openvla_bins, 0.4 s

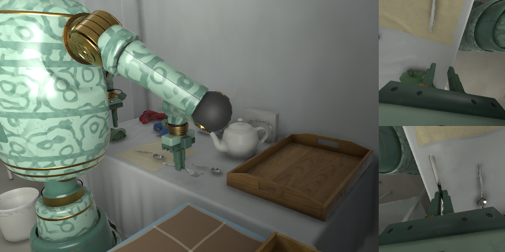R -32 136 1028, 4 95 32, 68 -26 69, 7. L -329 -2 1278, 5 95 32, -68 26 -68, 30. Base. Camera 495, -5 -95 -31

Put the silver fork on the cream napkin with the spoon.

109 114 154 128 128 128 11 128 128 128 128 128 128 70 128 128 128
